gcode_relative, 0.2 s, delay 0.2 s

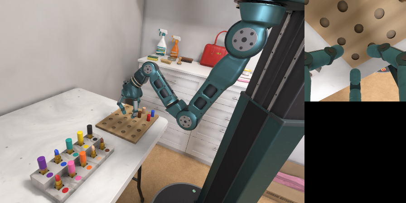R 401 -212 116, 1 1 -100, -99 14 -1, 42, tips 0 -29 152, 25 15 152, -25 15 152. Base. Camera 422 490 551, -15 -88 -46, -99 11 12

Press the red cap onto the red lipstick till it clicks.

G91 G1 X-33.4 Y-27.1 Z-8.8 A0.0 B0.2 C-5.9 S41.8
